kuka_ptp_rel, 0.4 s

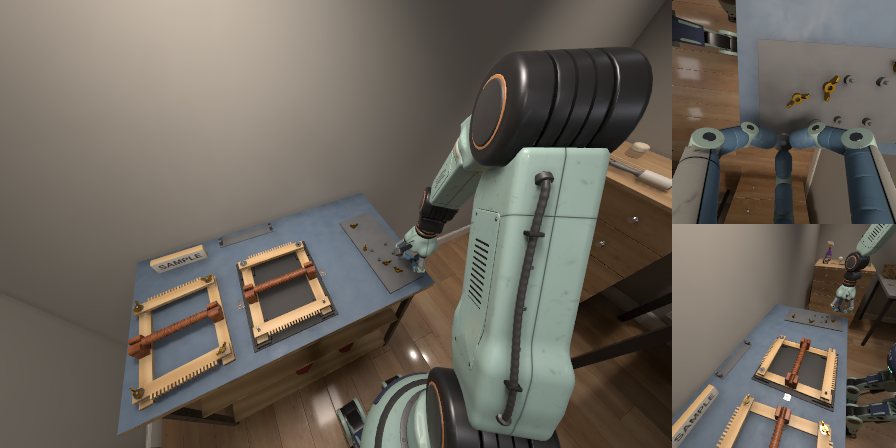R joints 33 24 123 10 27 -18, 322 -221 68, 1 0 -100, 92 -40 1, 16, tips 0 -17 132, 13 7 133, -14 7 133. Torso joints 281. Base. Camera 44 176 710, 61 -28 -74, -42 -91 0

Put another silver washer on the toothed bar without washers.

PTP_REL {A1 -10.10, A2 -6.38, A3 6.34, A4 -2.44, A5 -0.74, A6 12.19}
GRIP(0.9)
